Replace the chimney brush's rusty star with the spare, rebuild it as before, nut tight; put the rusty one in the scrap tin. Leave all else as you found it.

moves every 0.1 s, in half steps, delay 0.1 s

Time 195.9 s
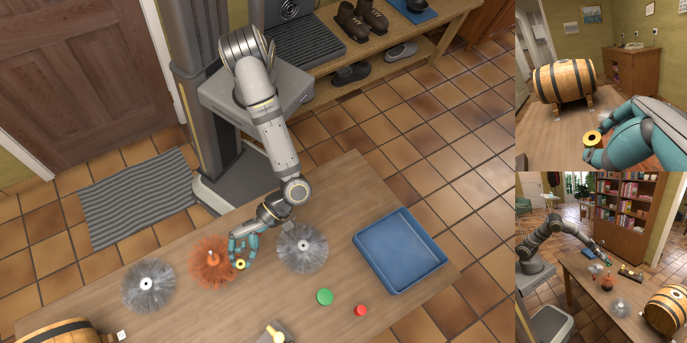C561 R488694294491561421401500511008t513525604i514552606m506538553e490619383

R559602473500482500500
R545610479500484500500
R537614484500486500500e516582460
R523606490500488500500
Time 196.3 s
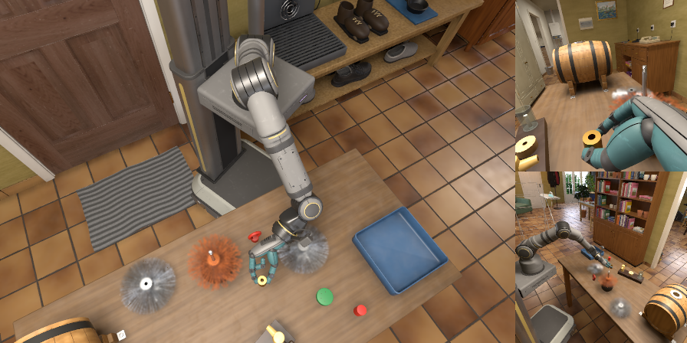C561 R499712288499560420400499501008t514525604i514552606m506538553e496632374

R512596495499492498500
R504574499499494498500
R500554500
R500528500
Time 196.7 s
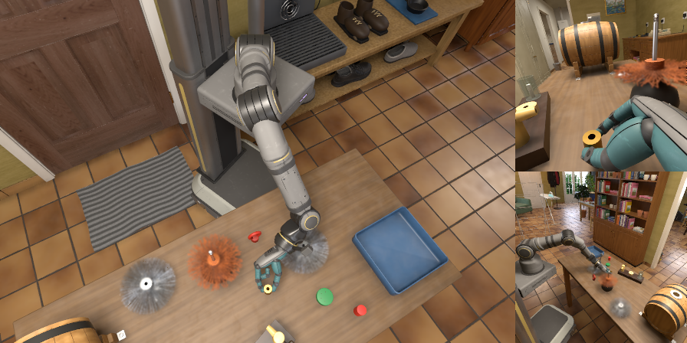C561 R503730287503560420400500495008t514525604i514552606m506538553e498645369

hold
hold
hold
Rt500507498i501493498
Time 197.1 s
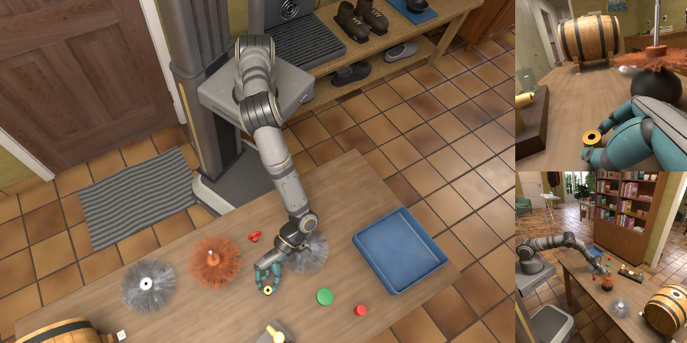C561 R503734287504560420400500494008t514525604i514552606m506538553e498648368

Rt500499500i500499500
Ri500501500
R500498503t500499500i500502500
R499488517t500499500i500502500
